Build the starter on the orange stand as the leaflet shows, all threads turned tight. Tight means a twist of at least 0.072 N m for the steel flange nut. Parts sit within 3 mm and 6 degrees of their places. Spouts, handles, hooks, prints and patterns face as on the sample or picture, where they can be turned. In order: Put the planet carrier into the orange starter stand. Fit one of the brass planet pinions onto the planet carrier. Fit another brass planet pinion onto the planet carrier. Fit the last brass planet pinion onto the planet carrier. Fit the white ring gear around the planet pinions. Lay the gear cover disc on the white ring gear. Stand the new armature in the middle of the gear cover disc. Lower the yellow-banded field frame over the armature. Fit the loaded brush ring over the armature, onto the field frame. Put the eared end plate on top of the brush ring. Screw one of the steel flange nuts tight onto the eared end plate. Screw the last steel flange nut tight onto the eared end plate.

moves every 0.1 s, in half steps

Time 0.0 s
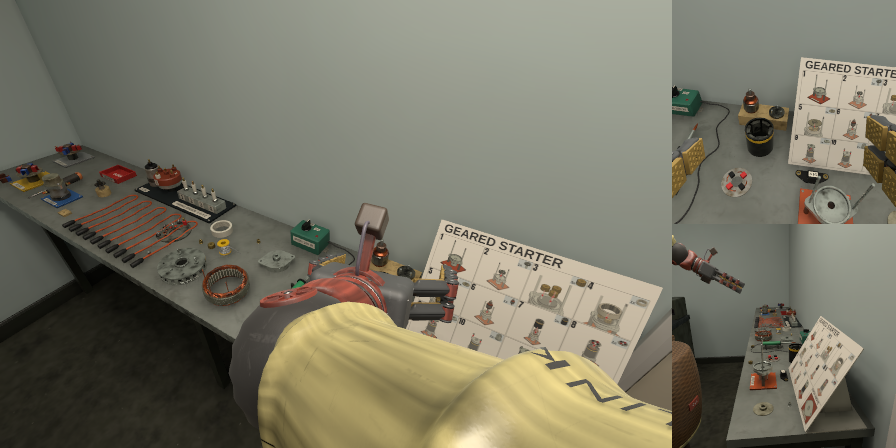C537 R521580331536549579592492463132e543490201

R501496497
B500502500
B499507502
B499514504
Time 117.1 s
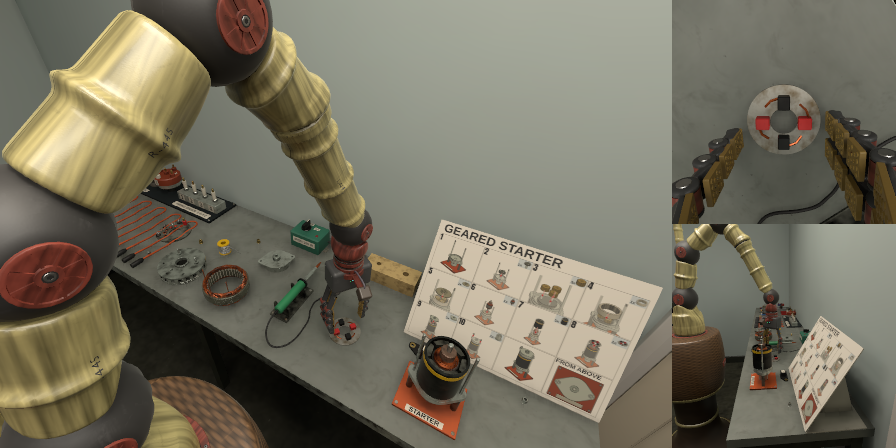C537 R510664374500600500408500460074e473507329

R499532498500508500500
R500536500500508500500
R500532500
R499524498
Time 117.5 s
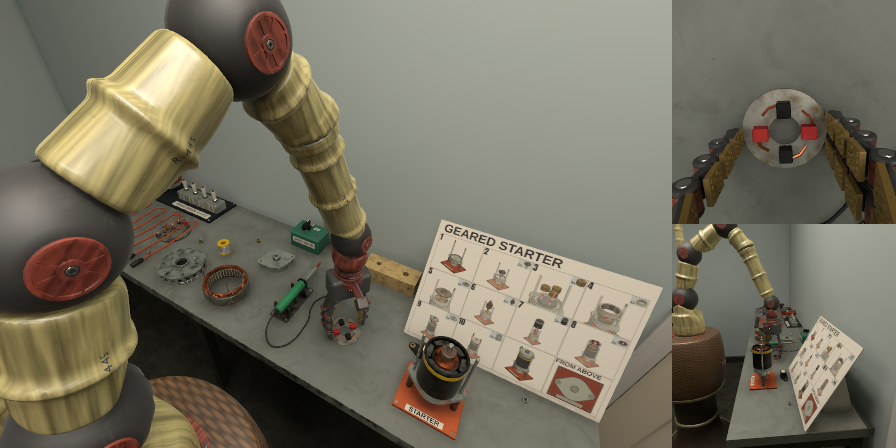C537 R511671375500600500407500464074e476511333

R498512497
hold
hold
R499496498500500500474
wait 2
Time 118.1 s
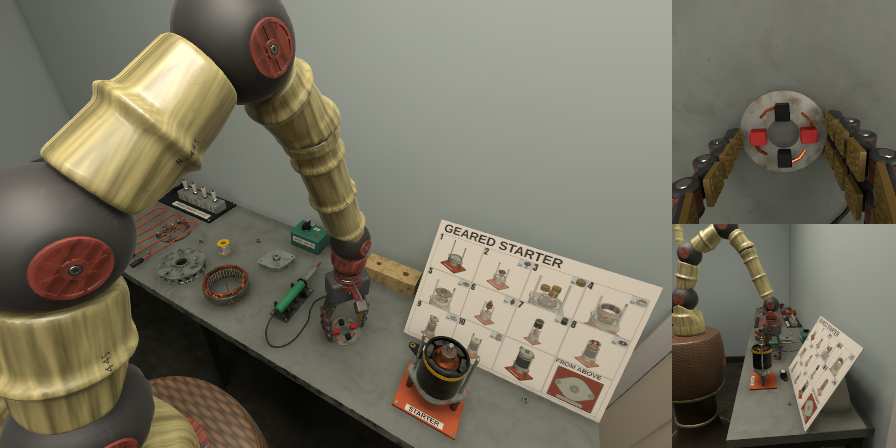C537 R510672375500600500407500464074e477512334

hold
hold
hold
hold
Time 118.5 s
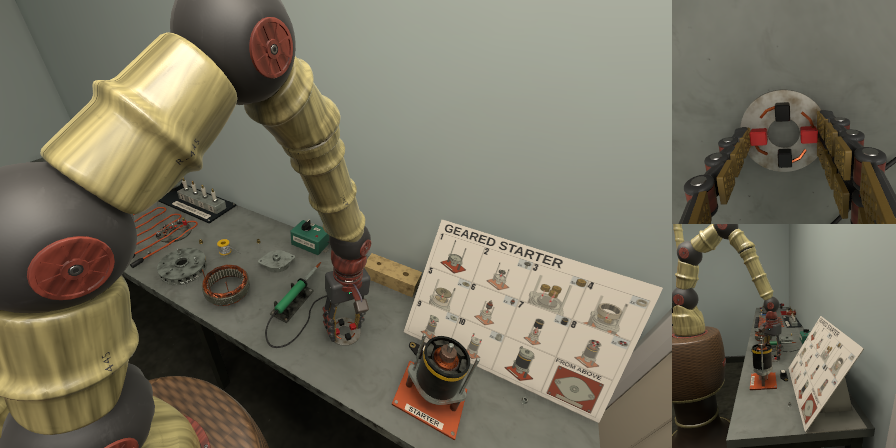C537 R510672375500600500407500464059e477512334

hold
hold
hold
hold
hold
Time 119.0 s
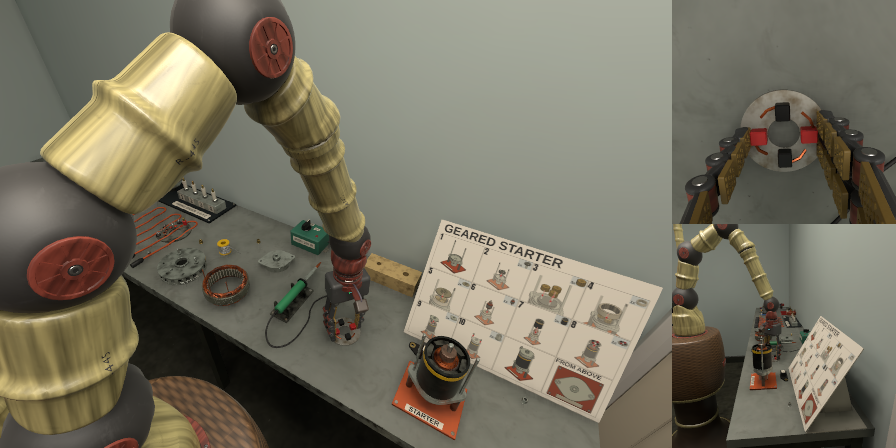C537 R510672375500600500407500464059e477512334

R501478497
R501456497502500499500
R503424498507498496500
R507402493511496491500
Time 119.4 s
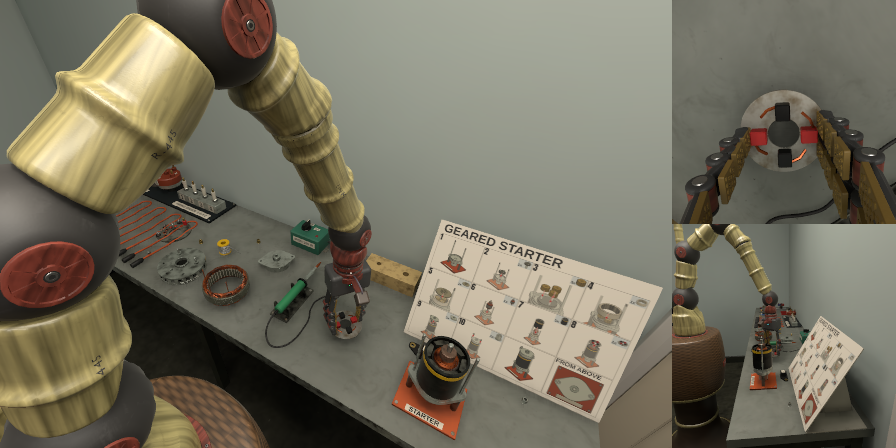C537 R511665374501600502407502464059e473507329

R516388488518494484500
R523388480523492476500
R532392472522488474500
R543394463515484476500
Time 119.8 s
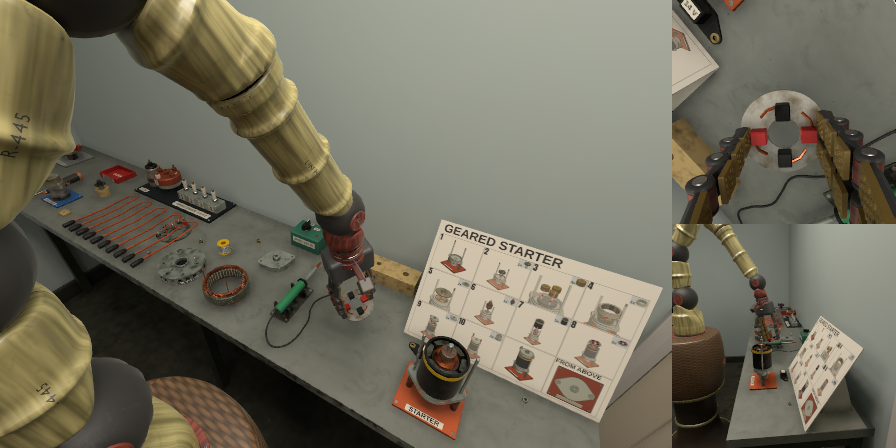C537 R516640370517597518412523459059e459495310

R555402453504478481500
R564412445495476484500
R572424437488474489500
R577432431486472490500
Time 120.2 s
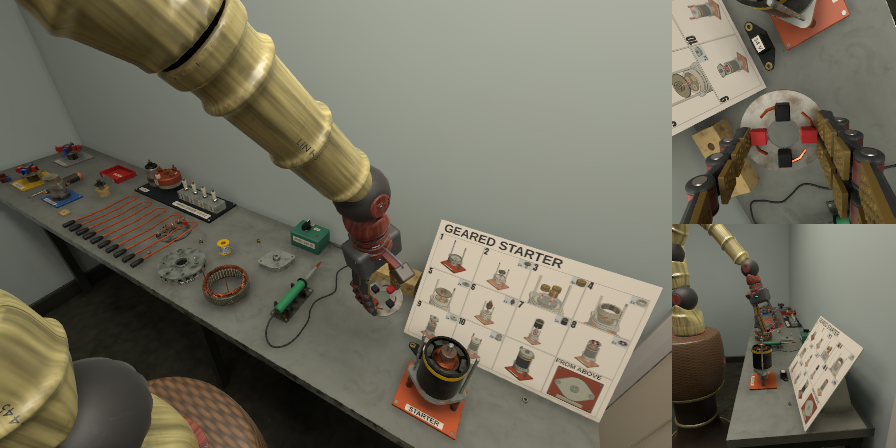C537 R529623359523595520423530443059e450490297

R578440426483470492500
R577444424481468496500
R573450429479470504500
R568460435478472514500
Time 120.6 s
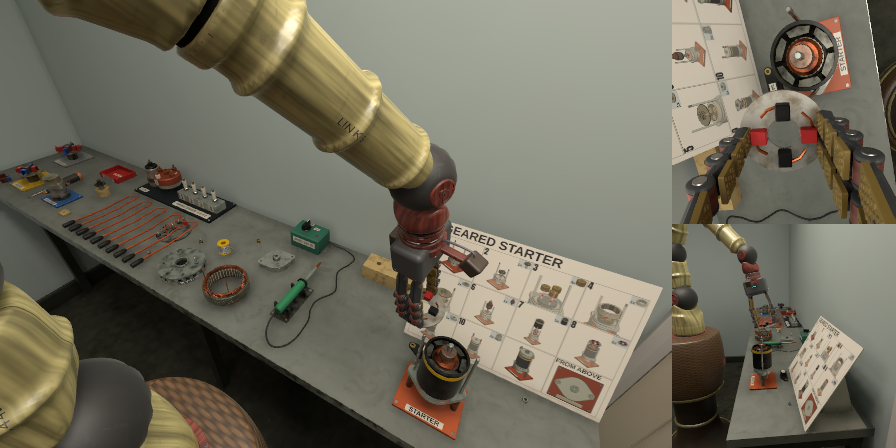C537 R544613345520597513438523425059e452489294

R564480437477474520500
R559504441479476523500
R545542455482480521500
R528570470487486518500
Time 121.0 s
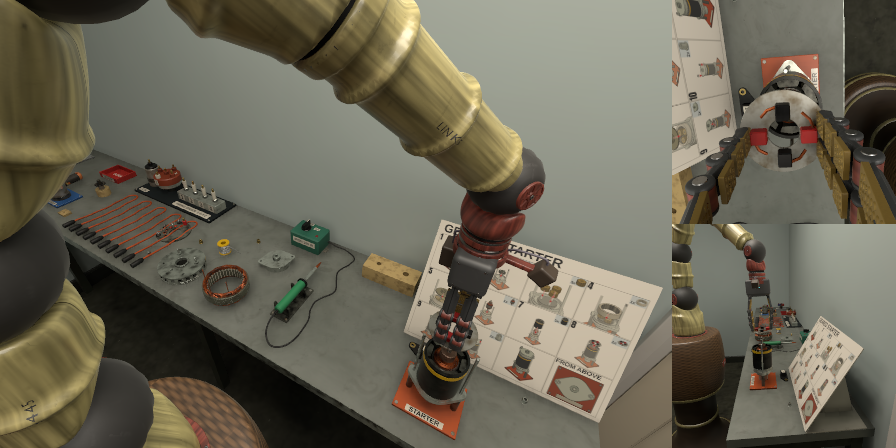C537 R555616334503600502449504414059e467492298

R509570485492494510500
R498548494
R494522499
hold
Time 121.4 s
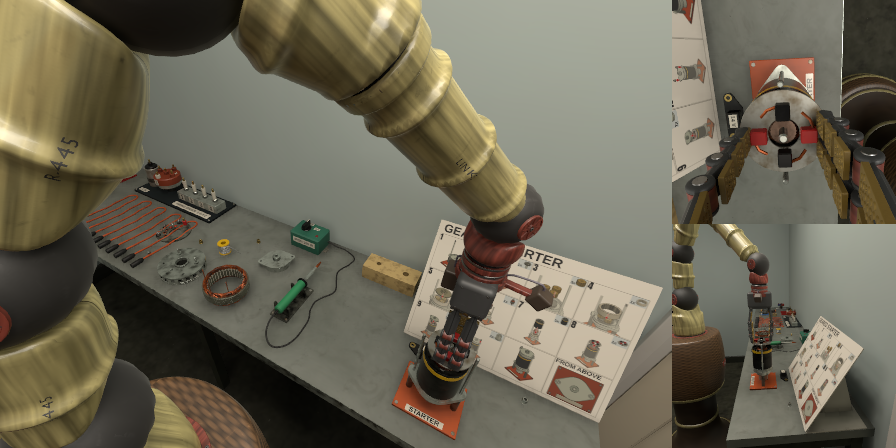C537 R556626333501600500450500414059e476496301

hold
hold
hold
hold
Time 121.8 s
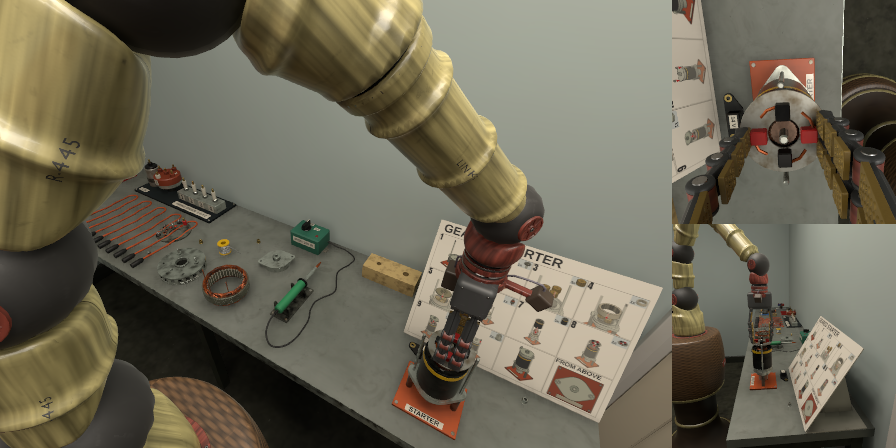C537 R556626333501600500450500414059e476496301

R494494499
R493494500
hold
hold
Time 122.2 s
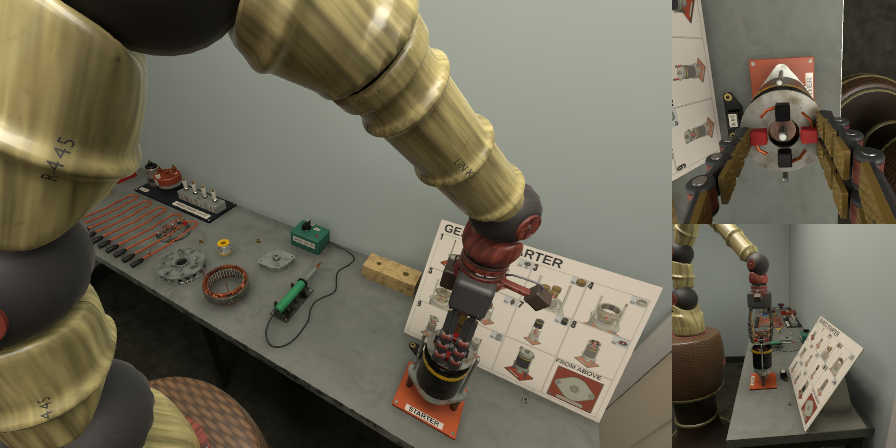C537 R555626333501600500450500414059e476496301

hold
hold
hold
hold
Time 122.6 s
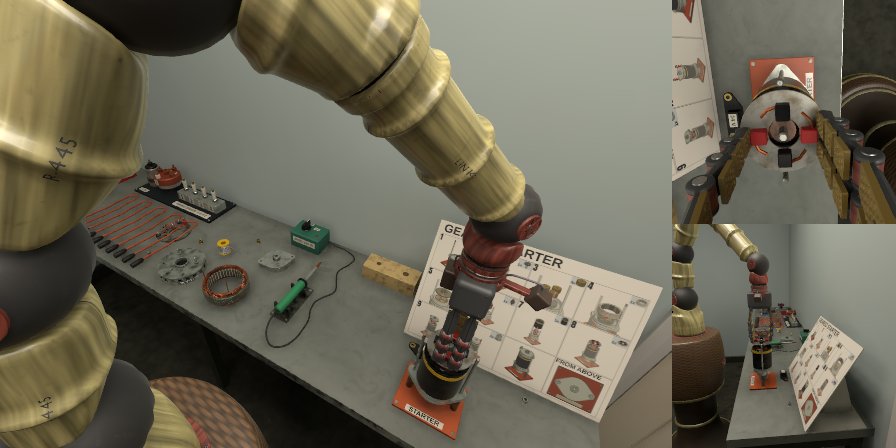C537 R555626334501600500450500414059e476496301

hold
hold
hold
hold
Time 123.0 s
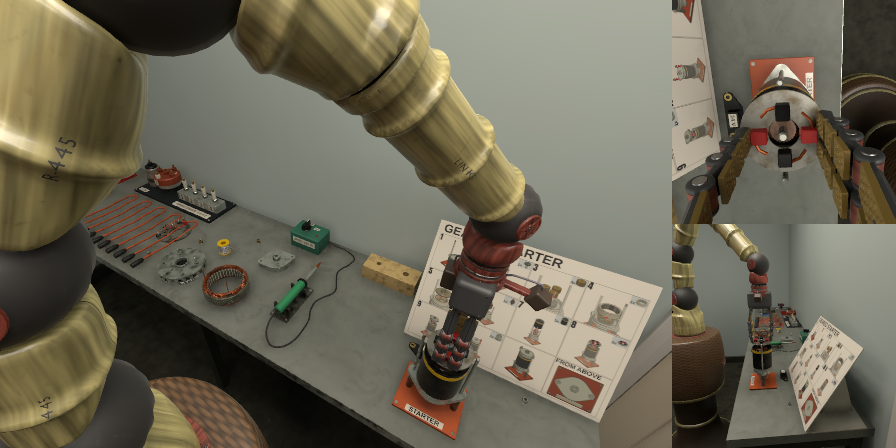C537 R555626334501600500450500414059e476496301

hold
hold
hold
hold
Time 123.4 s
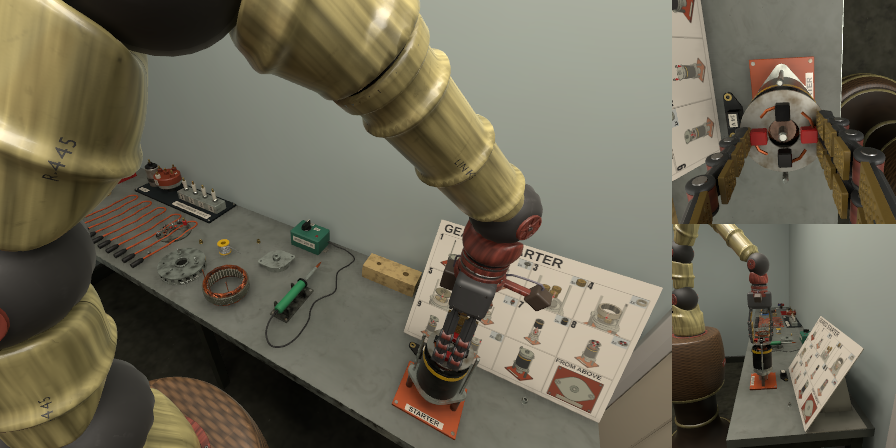C537 R555626334501600500450500414059e476496301

hold
hold
hold
hold
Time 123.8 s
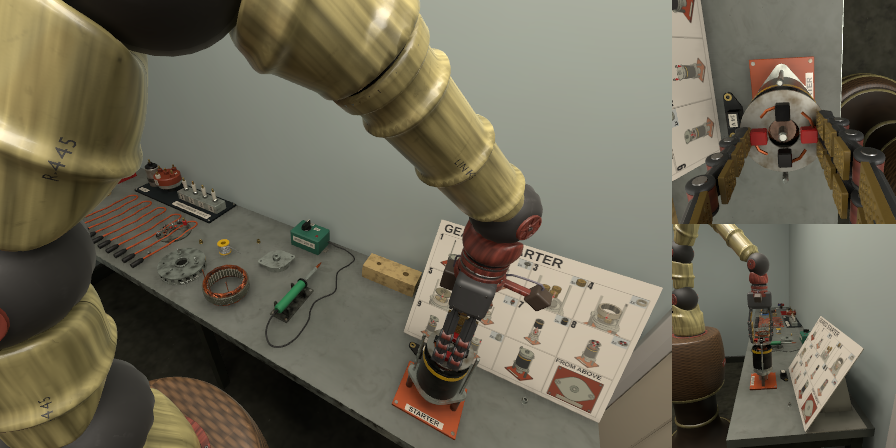C537 R555626334501600500450500414059e476496301

hold
R497500499501500502500
R497502499
R497506499
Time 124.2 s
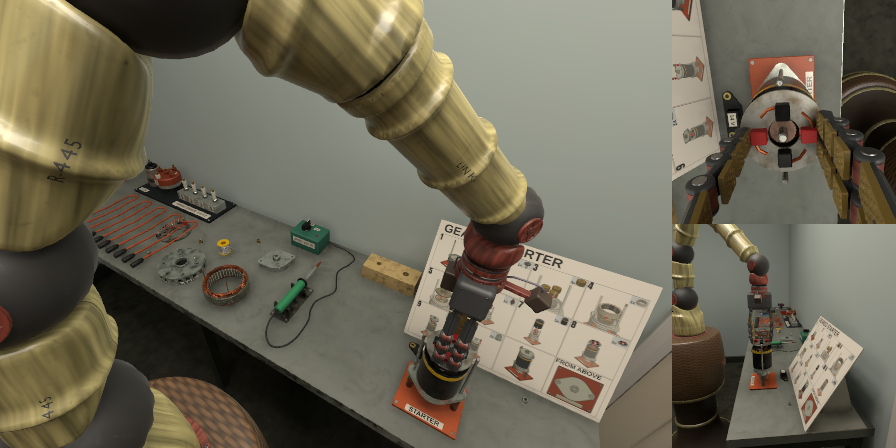C537 R555626334500600500450500414059e476496301

R498506501
R497508499
R497508499
R497510499
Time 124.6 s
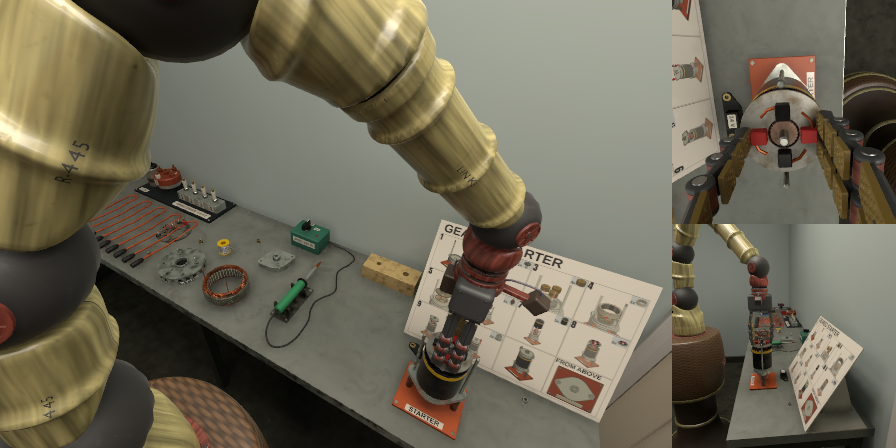C537 R556628334500600500450500414059e477497302

R497512499
R497516499
R497518499
R494518499500498500500
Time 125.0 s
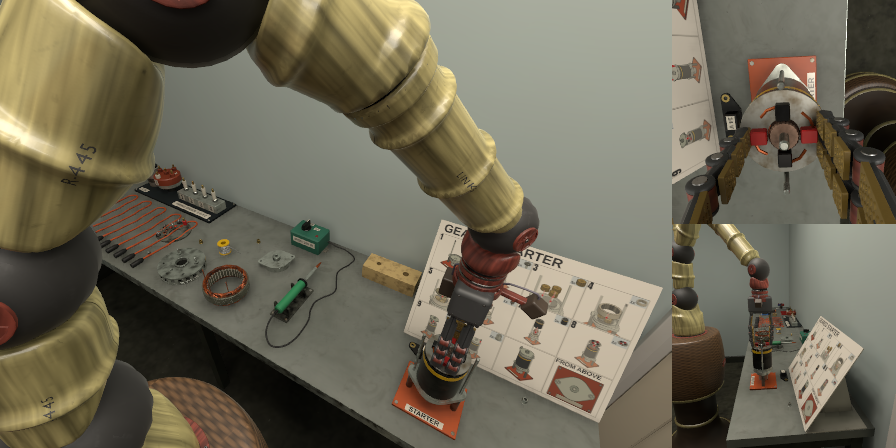C537 R556630334500600500450500414059e479498302

R494516499
R497512499
hold
hold
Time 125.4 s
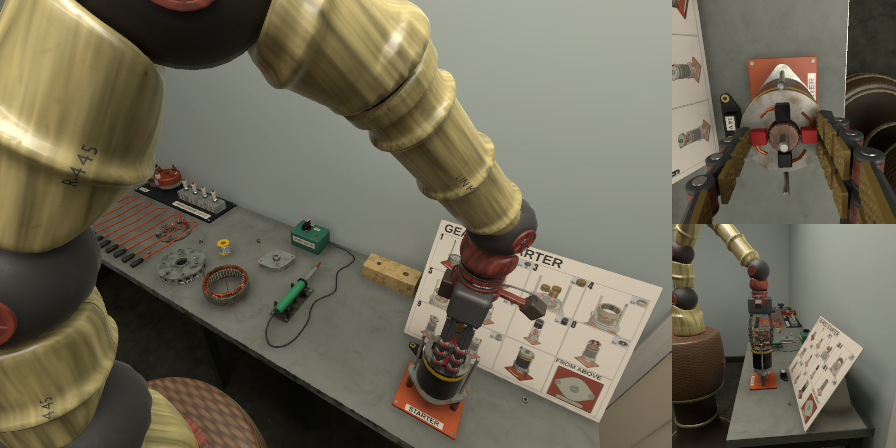C537 R556631334500600500450500413059e479498303

hold
hold
hold
R497504499
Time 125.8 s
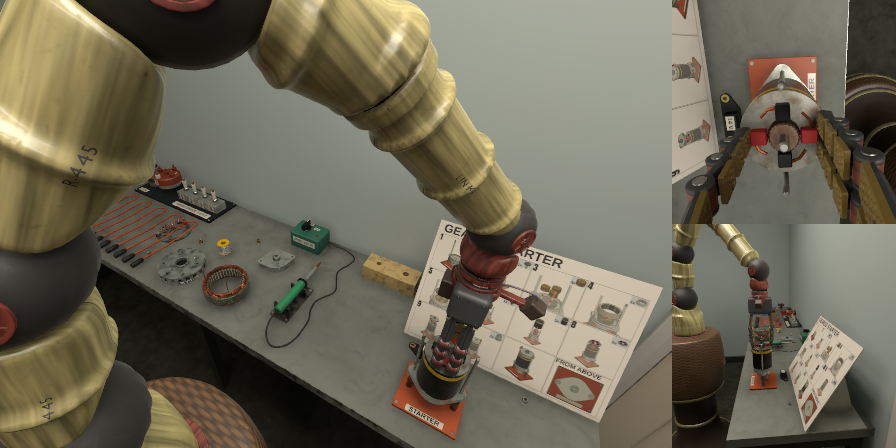C537 R556631334500600500450500413059e479498303

R497500499500500500511
R497498499
hold
hold
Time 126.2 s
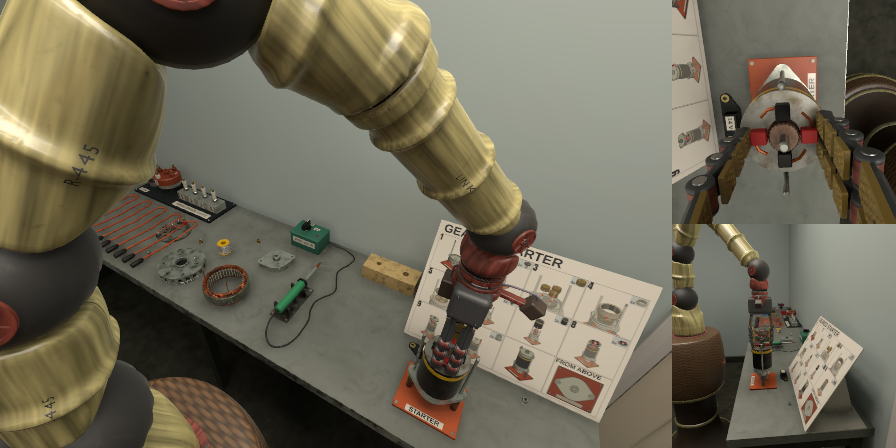C537 R556631334500600500450500413059e479498302

hold
hold
hold
hold
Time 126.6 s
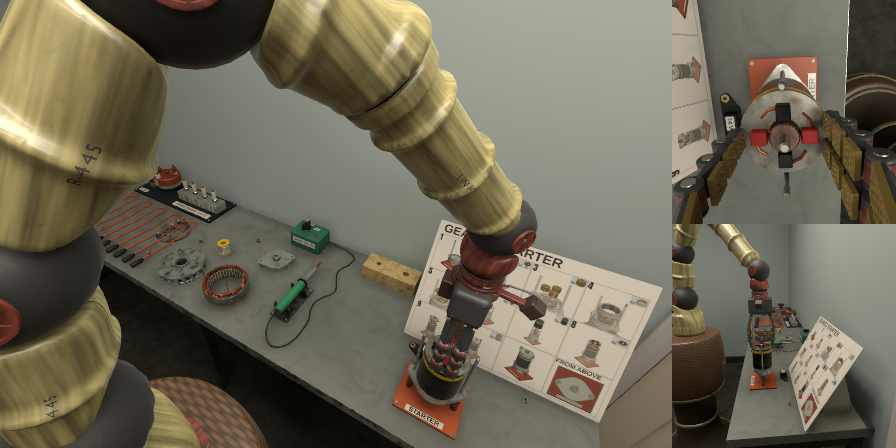C537 R556631334500600500450500413070e479498302

R496494498
R497478499
R494458502502500499500
R484436515503496491500
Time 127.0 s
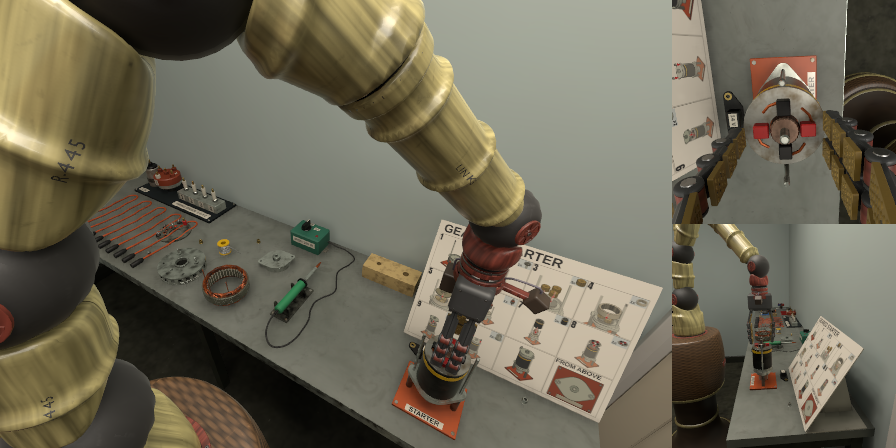C537 R556627334500600501450501413070e477496301

R467428530508490483496
R451448550513482475500
R438480563513478472494
R431508570514476474500
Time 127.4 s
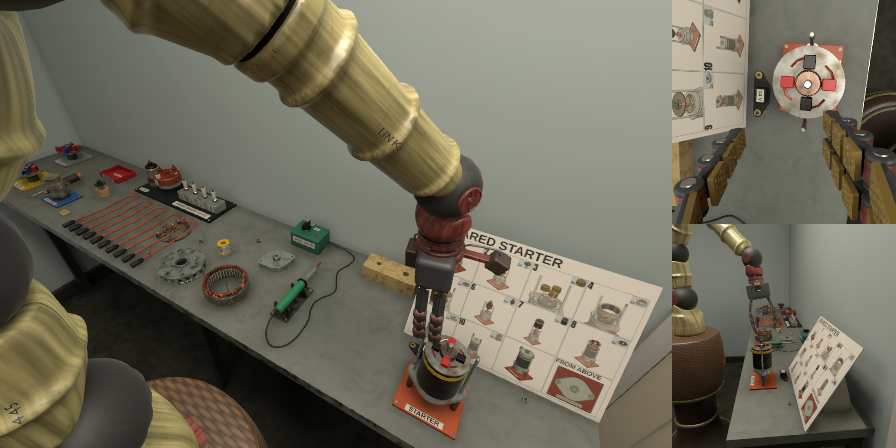C537 R545618345518598509463515408070e460491297

R428516577514476477500
R423520580512474485493
R418522583507472493494
R416524584503470498500
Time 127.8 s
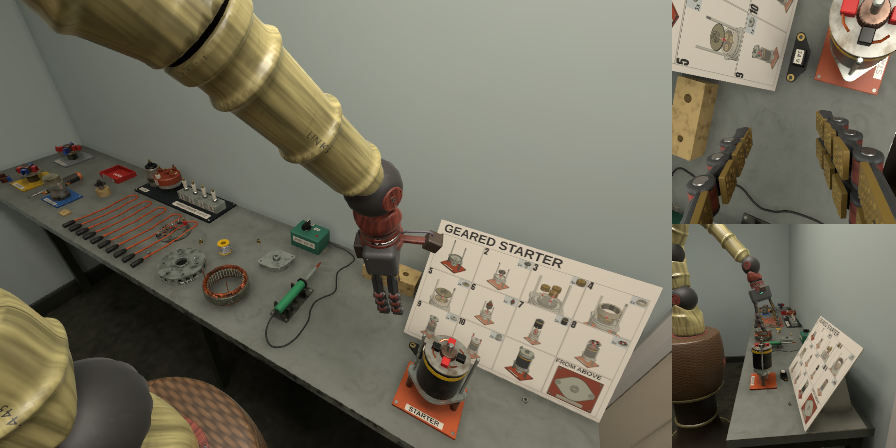C537 R530623361525595519482524405058e451490297

R416524584501470502497
R417522586501470502500
R416522584501470502500
R415522586501470502500
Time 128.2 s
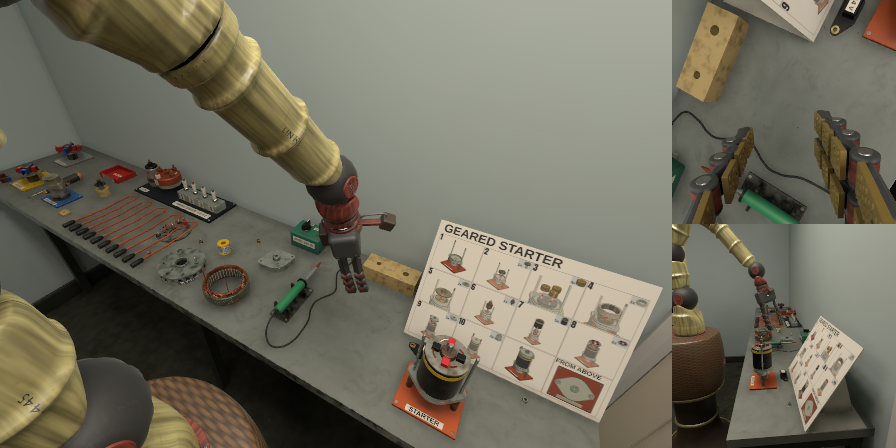C537 R513628378521595523502523403055e450491301

R415522586501470502495
R416522584503470501500
R416524584503470501495
R416524584503470501500
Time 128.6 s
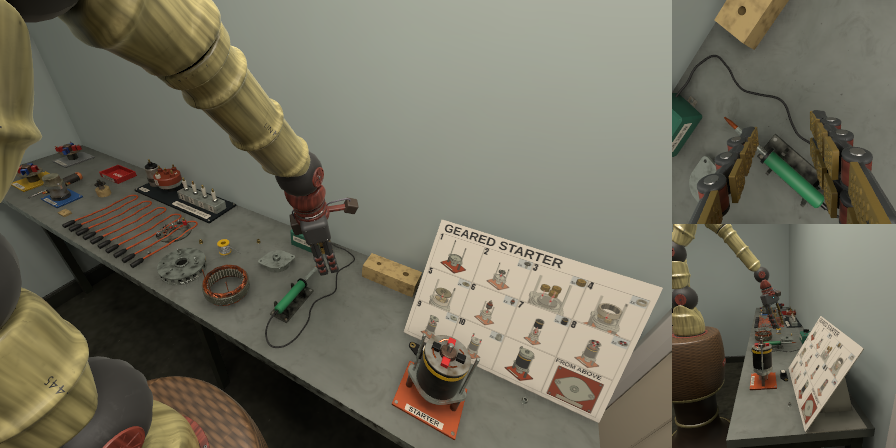C537 R496633396516595527521523405047e450493310

R416524584503470501497
R416524584503470501500
R417522586502470499497
R417522586499470498500
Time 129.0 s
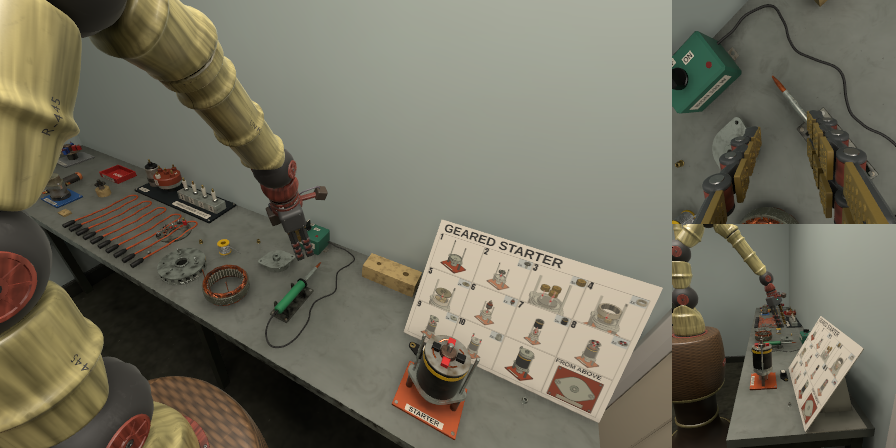C537 R479638413512595530541523412042e449497321

R418522583493472497500
R418526583485472495500
R420532580479474490496
R435552565476480489500
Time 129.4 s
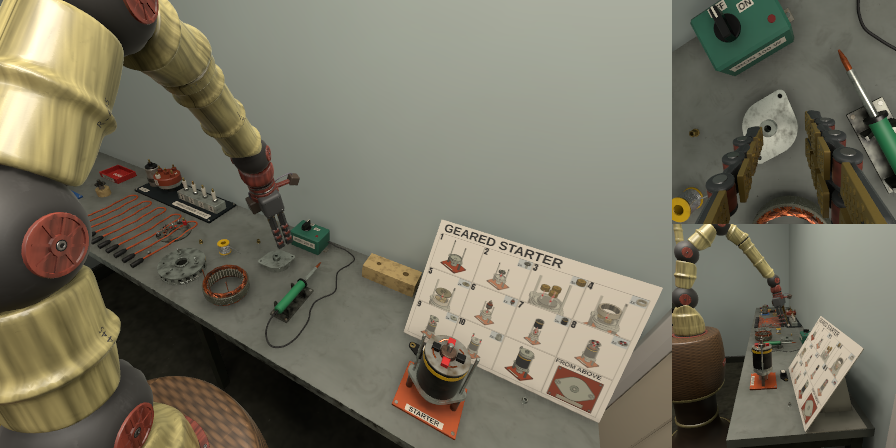C537 R464643428512597522556512418038e444503338

R452568547479484490500
R476566525488492493500
R491548508495496496500
R498522497
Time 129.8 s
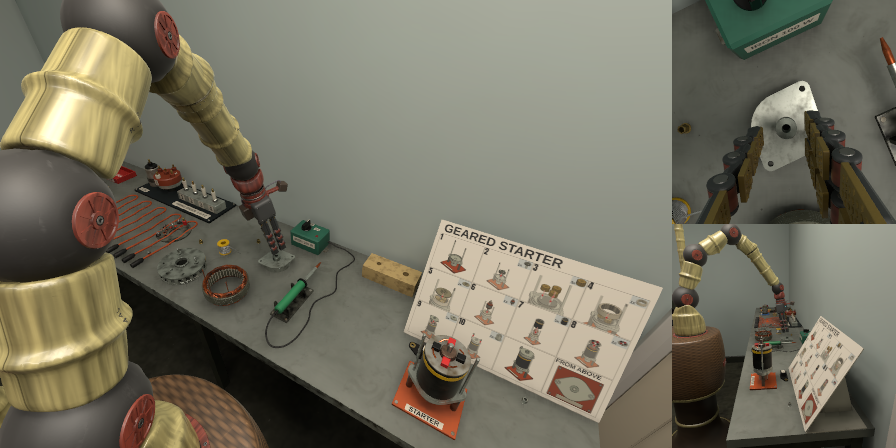C537 R457657435516598512562499421038e441513352

hold
hold
hold
hold
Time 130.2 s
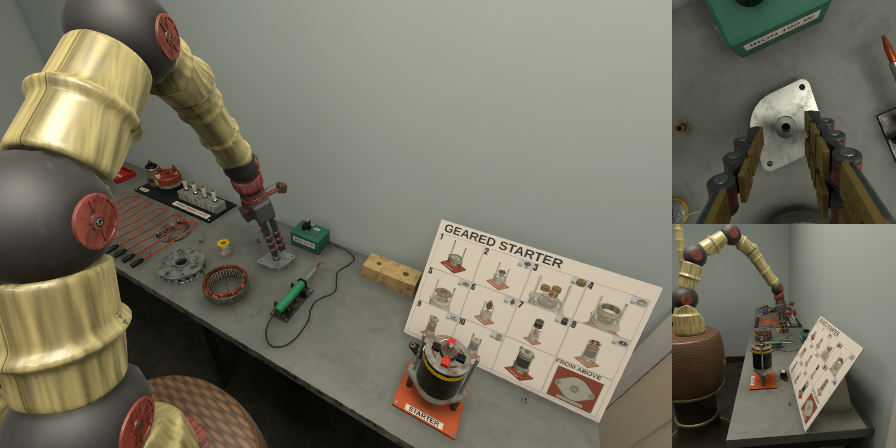C537 R457657435516598513562500421038e441514353

hold
hold
R504496495
hold
hold
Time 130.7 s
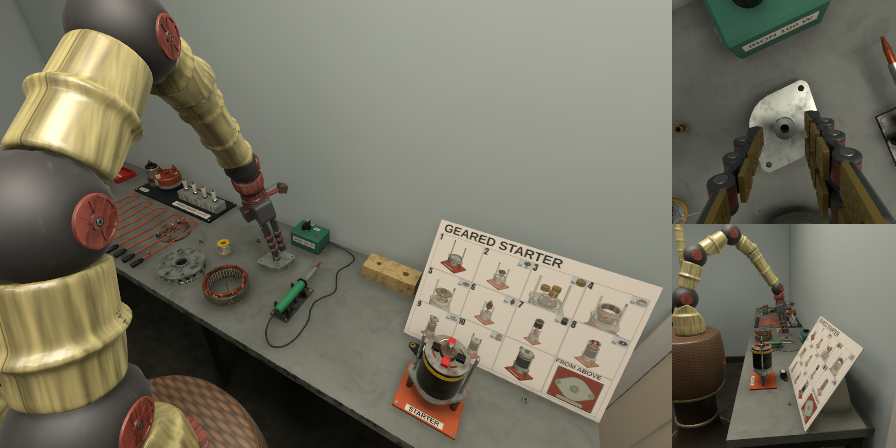C537 R457657435516598513562500421038e441514353

R501496497
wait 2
R501508497
R501520497
R501532497
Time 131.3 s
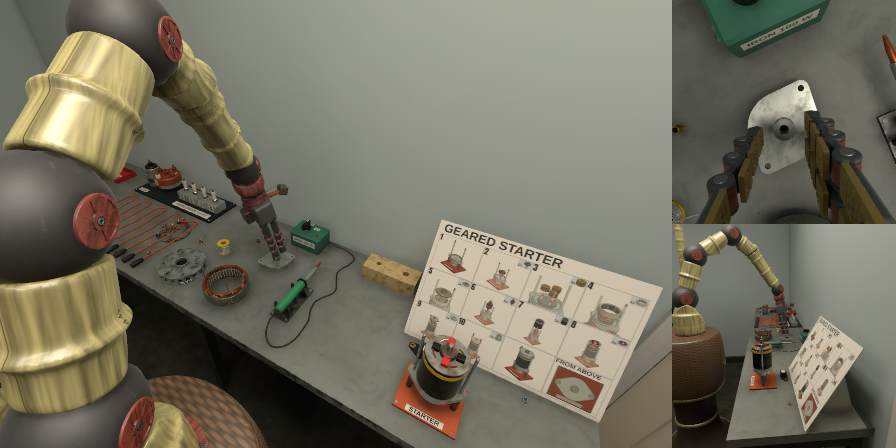C537 R458659435516598513562500421038e441515354

R501534497
R501530497
R501522497
R501510497
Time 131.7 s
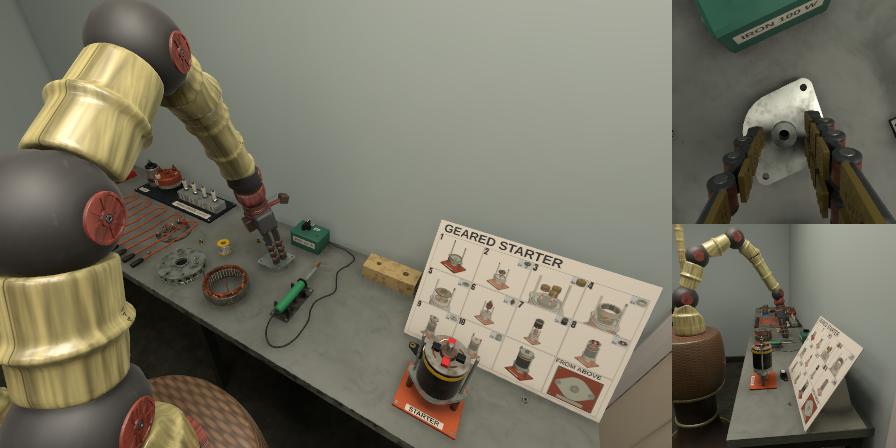C537 R458666435516598513562500421038e442519357

hold
hold
R501496497502500499474
hold
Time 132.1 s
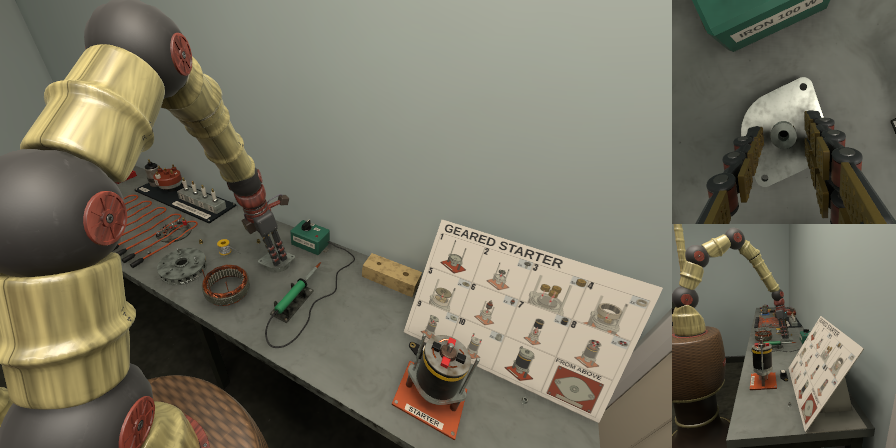C537 R458667435516598513562500421038e442519357

hold
hold
hold
hold
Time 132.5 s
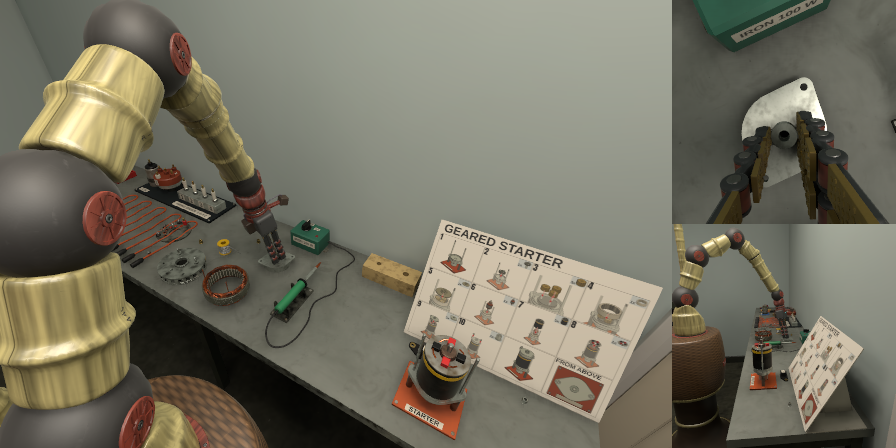C537 R458667435517598513562500421023e441519357

hold
hold
hold
hold
R501478497
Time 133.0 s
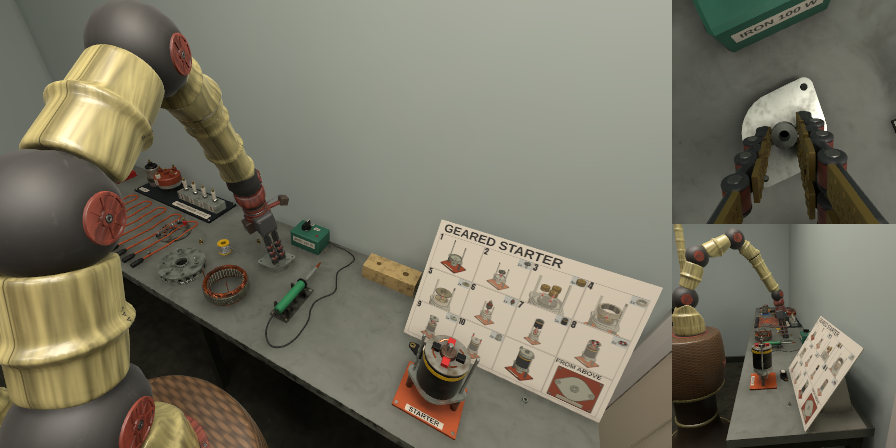C537 R458667435517598513562500421022e441519357

R502458496501500502500
R506426494508500505500
R514404484514502507500
R528394470521504510500
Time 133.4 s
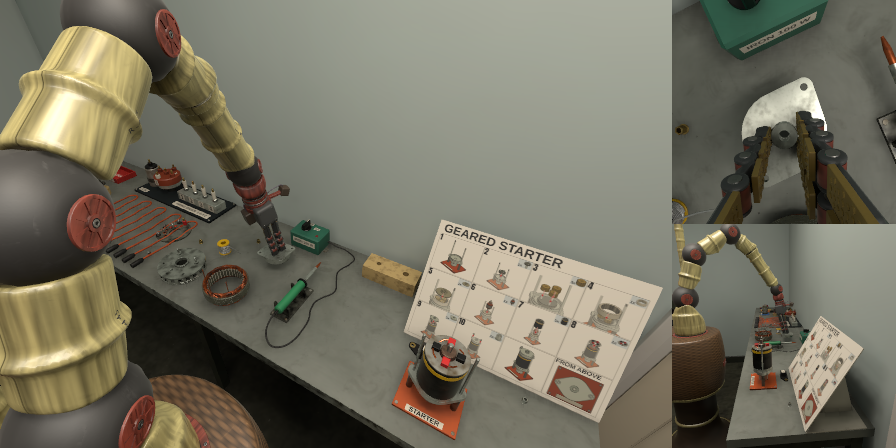C537 R459655434514597518562506421022e442511348

R544400453524508511500
R558420439521510510500
R566436429514514507500
R574452422507516503500
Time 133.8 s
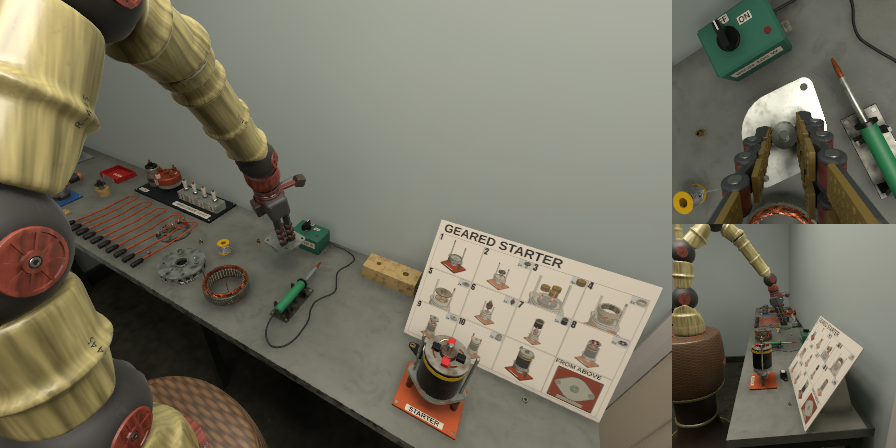C537 R468639424509595531557521420022e446499328

R577460417500518500500
R579466416497518499500
R580468413496518500500
R581468415494518499500
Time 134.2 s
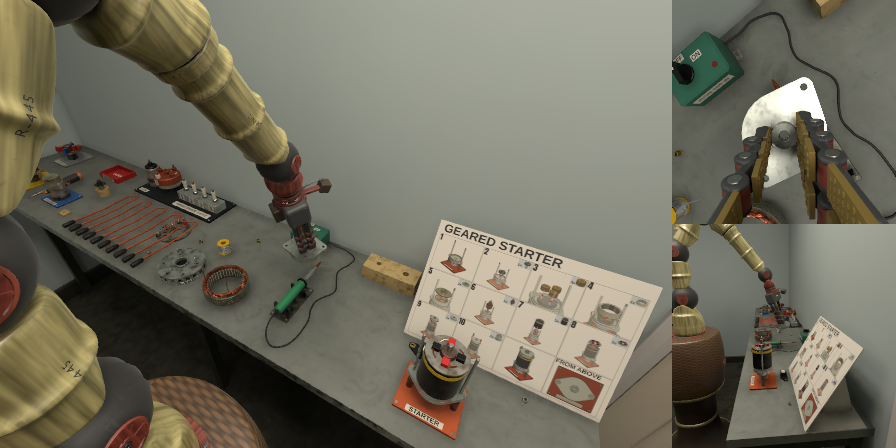C537 R485631406512594531545523414022e448494314

R581466415496518498500
R581466415496518498500
R580466413496520498500
R580466413495520496500
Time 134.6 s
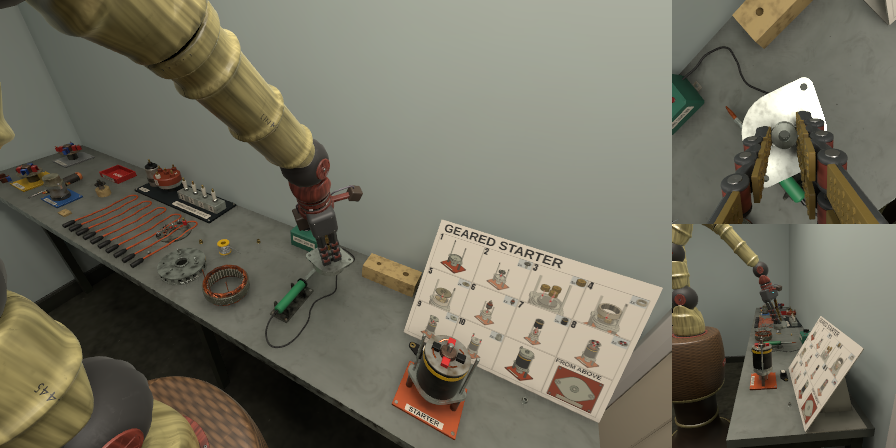C537 R501625390515595528534521408022e448491304

R581466415495518496500
R581468415496518498500
R581466415496520498500
R581466415495520496500
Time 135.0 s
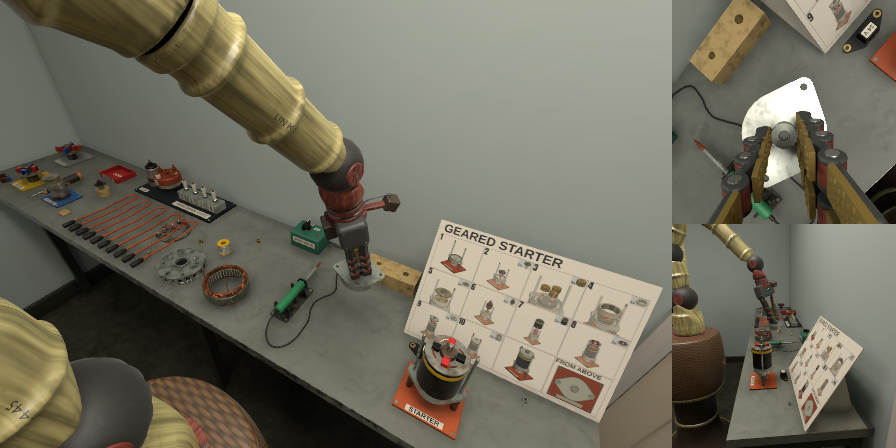C537 R517619373520595524522520404022e446490296

R581466415495520496500
R581466415495518496500
R583466414493518497500
R581466412490520499500
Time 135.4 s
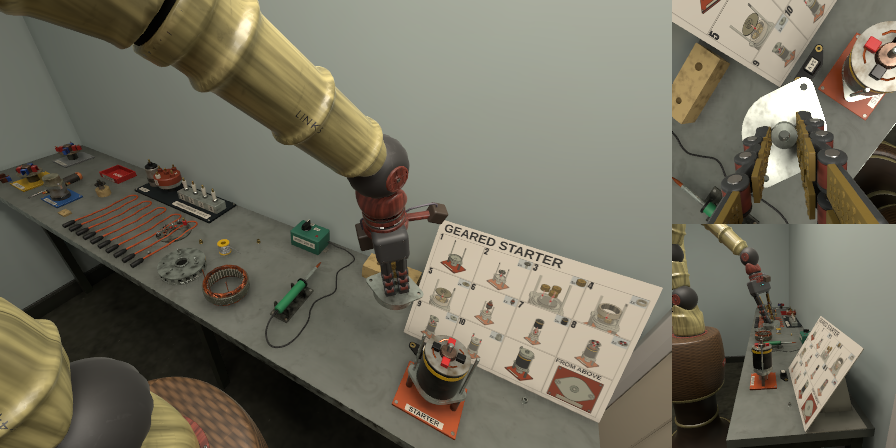C537 R531613358523595520512518402022e446489293

R580468413484520501500
R580476413481520503500
R577488417479520504500
R562522434482516505500
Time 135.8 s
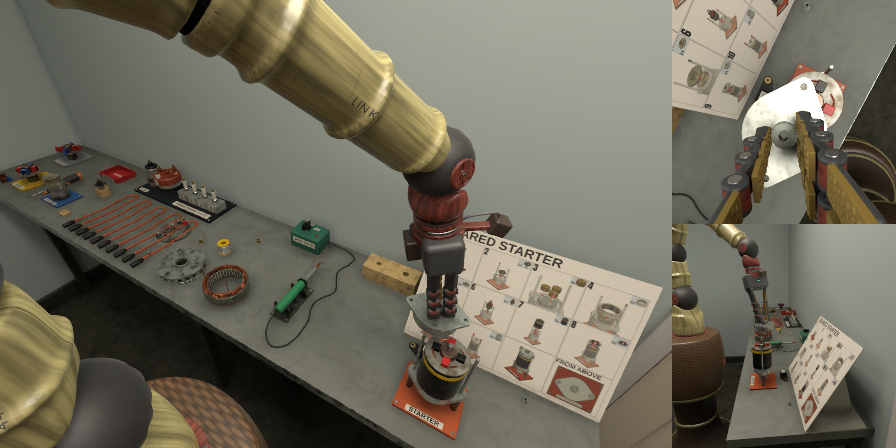C537 R547608341523597508499508400022e453489294

R540554455488512503500
R518562479493506500500
R505544492
R496520498
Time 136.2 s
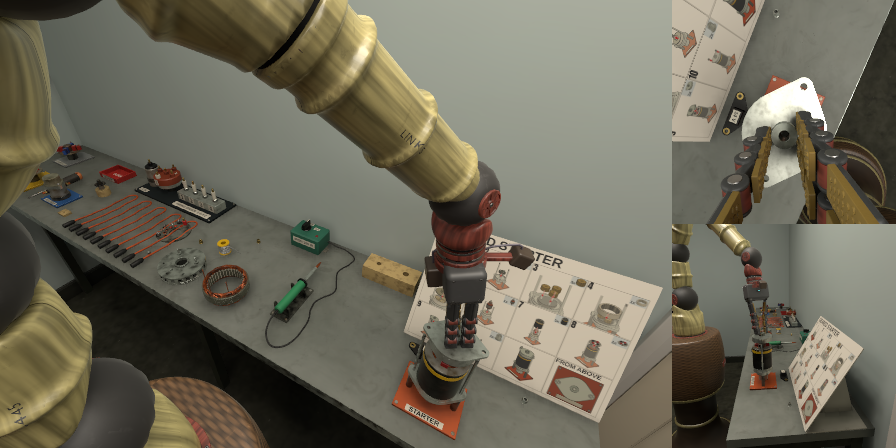C537 R555618334521598499492501400022e462492297

hold
hold
R500496500
hold
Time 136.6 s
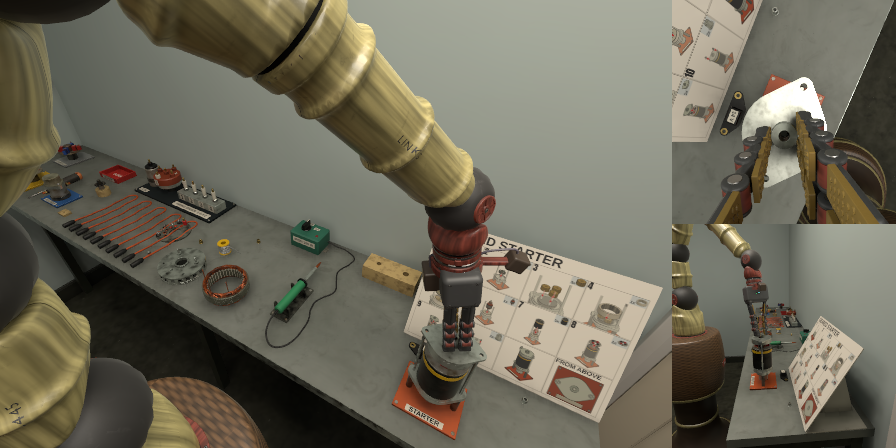C537 R555620334522598499492501400022e463492298

hold
hold
R493496500
hold
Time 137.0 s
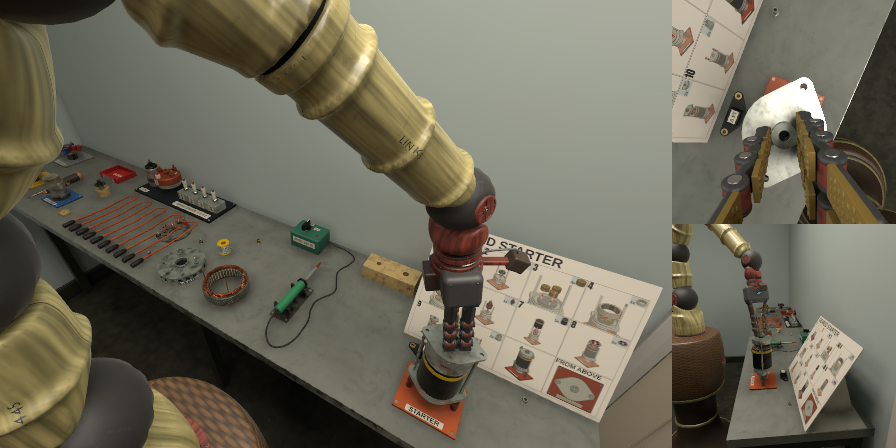C537 R555620334522598499492501400022e463492298

hold
hold
hold
R499500498
R499502498501500502500
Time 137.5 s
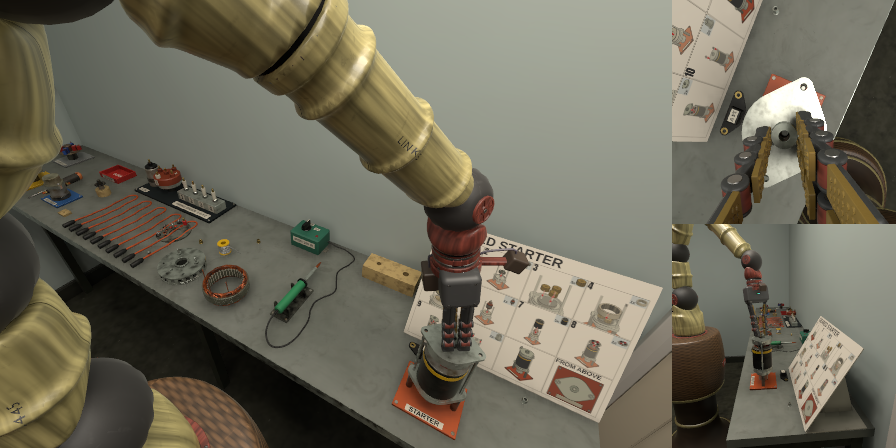C537 R555621334522598499492501400022e463492298

R497506499
R497506499
R496508498
R497506499
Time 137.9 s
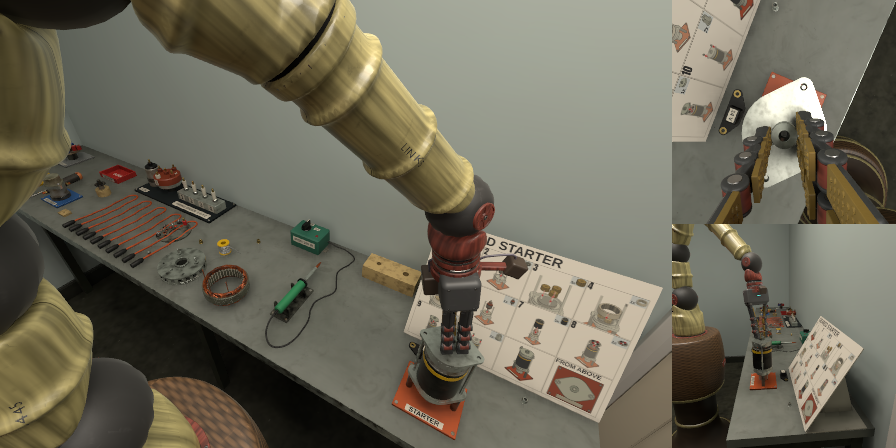C537 R555623334521598499492501400022e464493298

R497506499
R497506499
R497508499
R497506499
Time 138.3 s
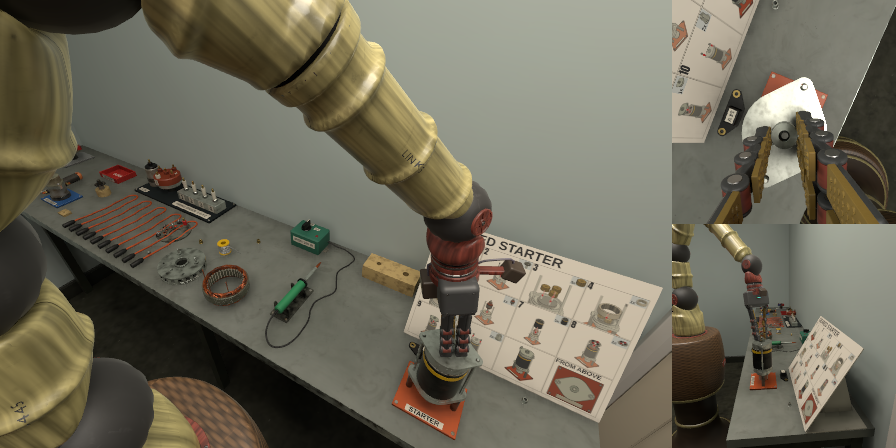C537 R555625334521598499492501400022e465493299

hold
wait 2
R496498498500500500510
hold
hold
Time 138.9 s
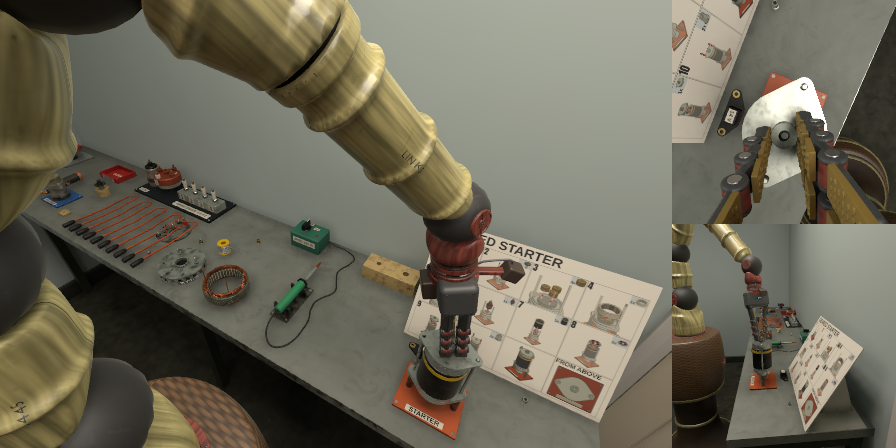C537 R555625334521598499491501400024e465493299

hold
hold
hold
R500494500
R500480500
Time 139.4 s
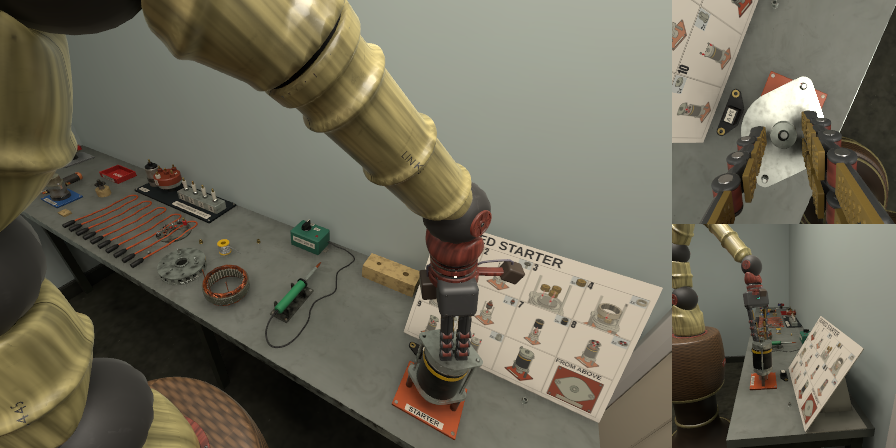C537 R555625334521598499491501400033e465493299

R500462500500502500500
R509442499504508500500
R521436499509516499497
R534452497513526499500
